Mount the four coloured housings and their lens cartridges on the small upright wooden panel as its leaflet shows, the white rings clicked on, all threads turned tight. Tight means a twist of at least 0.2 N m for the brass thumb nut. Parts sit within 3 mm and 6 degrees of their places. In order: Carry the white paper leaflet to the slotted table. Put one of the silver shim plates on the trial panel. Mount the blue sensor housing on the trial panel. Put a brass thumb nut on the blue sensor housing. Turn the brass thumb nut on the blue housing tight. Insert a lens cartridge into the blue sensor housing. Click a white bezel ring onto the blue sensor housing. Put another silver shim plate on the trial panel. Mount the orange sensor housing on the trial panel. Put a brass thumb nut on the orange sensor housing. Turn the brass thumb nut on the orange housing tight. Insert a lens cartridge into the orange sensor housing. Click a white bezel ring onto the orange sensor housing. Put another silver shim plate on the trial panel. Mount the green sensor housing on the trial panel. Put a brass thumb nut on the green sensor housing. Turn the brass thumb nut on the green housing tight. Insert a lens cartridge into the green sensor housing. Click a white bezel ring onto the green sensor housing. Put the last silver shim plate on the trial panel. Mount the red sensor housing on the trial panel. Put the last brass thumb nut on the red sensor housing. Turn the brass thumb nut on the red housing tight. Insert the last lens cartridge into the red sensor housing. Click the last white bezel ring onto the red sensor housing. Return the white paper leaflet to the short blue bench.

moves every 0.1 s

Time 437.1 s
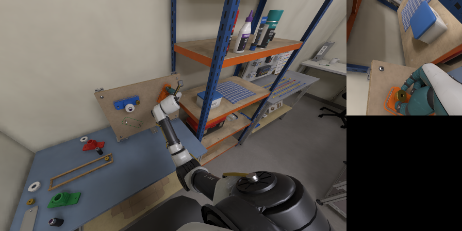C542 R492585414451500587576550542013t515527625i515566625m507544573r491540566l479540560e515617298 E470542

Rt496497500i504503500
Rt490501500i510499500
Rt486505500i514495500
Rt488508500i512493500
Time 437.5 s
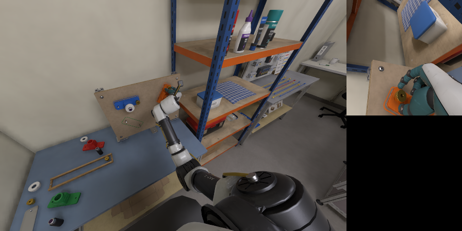C542 R492585414451500587576550542012t503528625i528565626m507544573r491540566l479540560e515617298 E470542

Rt495508500i505493500
Rt502509499i498492499
Rt506509499i495491498
Rt507505500
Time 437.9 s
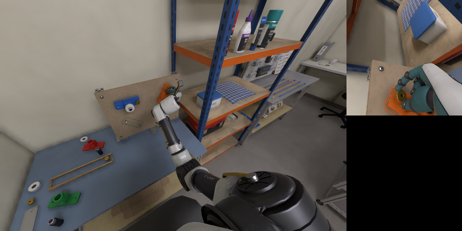C542 R492585414451500587576550542000t501536625i529558625m507544573r491540566l479540560e515617298 E470542

Ri496496499
Rt507503500i496496499
Rt508503499i495497498
Rt509503499i495497498
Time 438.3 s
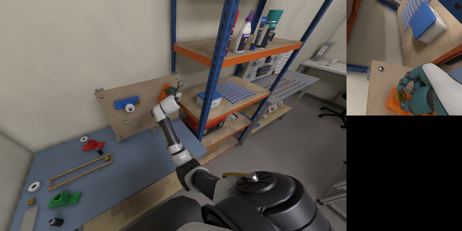C542 R492585414451500587576550542004t504533625i525561626m507544573r491540566l479540560e515617298 E470542

Rt509503499i493497498
Rt510504499i494496499
Rt509505498i494495498
Rt508506498i496494498
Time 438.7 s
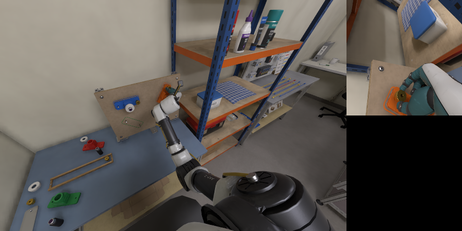C542 R492585414451500587576550542009t512529625i517564626m507544573r491540566l479540560e515617298 E470542

Rt504500500i496501500
Rt503497500i499503500
Rt502496500i500505500
Rt498497500i502503500
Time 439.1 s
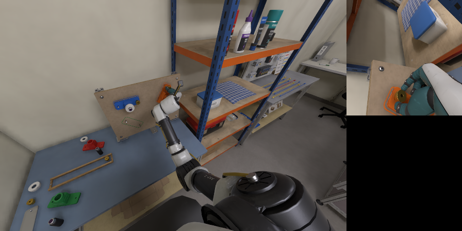C542 R492585414451500587576550542015t515526625i516568626m507544573r491540566l479540560e515617298 E470542

Rt492499500i507501500
Rt487504500i513496500
Rt486507500i513493500
Rt492508500i508493500
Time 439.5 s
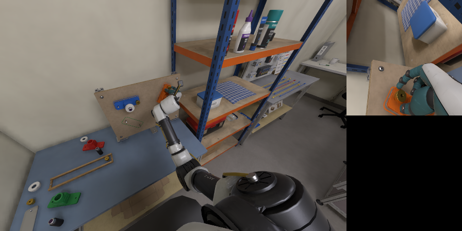C542 R492585414451500587576550542009t500529625i530563626m507544573r491540566l479540560e515617298 E470542

Rt499508500i501493499
Rt505509499i496492498
Rt507508499i495492498
Rt507504500i496495499
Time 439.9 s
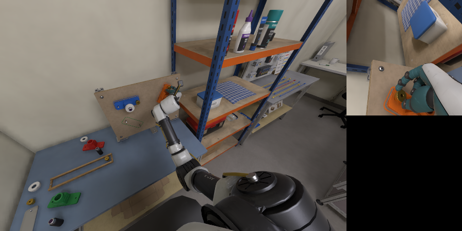C542 R492585414451500587576550542000t501536625i528558625m507544573r491540566l479540560e515617299 E470542

Ri496496499
Rt507503500i495497499
Rt508503499i494497498
Rt509503499i494497498
